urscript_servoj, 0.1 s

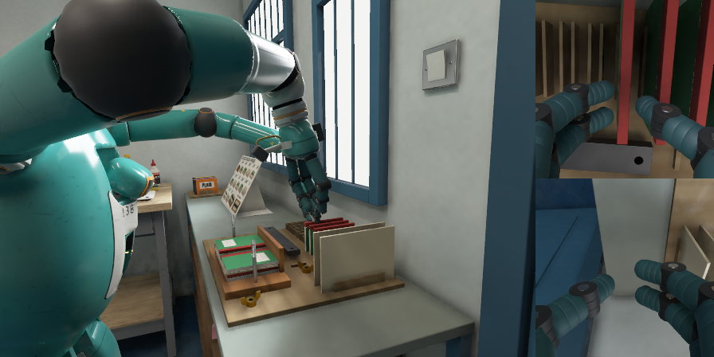R joints 84 71 -61 107 85 -88 -38, 496 -243 266, 27 0 -96, -6 100 -2, 15, tips 0 -17 145, 12 16 146, -12 16 146. L joints 98 34 -102 55 -78 58 -47, 652 140 119, 26 -3 -97, 5 -100 4, 16, tips 0 17 146, 12 -16 147, -12 -16 147. Torso joints 485. Base. Camera 286 -734 392, 24 96 -15, 97 -25 -4
servoj([1.4740, 1.2312, -1.0567, 1.8762, 1.4900, -1.5364, -0.6568]) # right
rq_move(225) # right
set_thumb([0.000, -0.017, 0.145]) # right
set_index([0.012, 0.016, 0.146]) # right
set_middle([-0.012, 0.016, 0.146]) # right
servoj([1.7045, 0.6011, -1.7725, 0.9571, -1.3544, 1.0085, -0.8251]) # left
rq_move(222) # left
set_thumb([0.000, 0.017, 0.146]) # left
set_index([0.012, -0.016, 0.147]) # left
set_middle([-0.012, -0.016, 0.147]) # left
set_torso([0.485])
set_base([0.000, 0.000, 0.0000])

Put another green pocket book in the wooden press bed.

rq_move(223) # right
set_thumb([0.000, -0.017, 0.146]) # right
servoj([1.6887, 0.5937, -1.7766, 0.9543, -1.3630, 0.9925, -0.8203]) # left
rq_move(232) # left
set_thumb([0.000, 0.013, 0.146]) # left
set_index([0.012, -0.012, 0.147]) # left
set_middle([-0.012, -0.012, 0.147]) # left
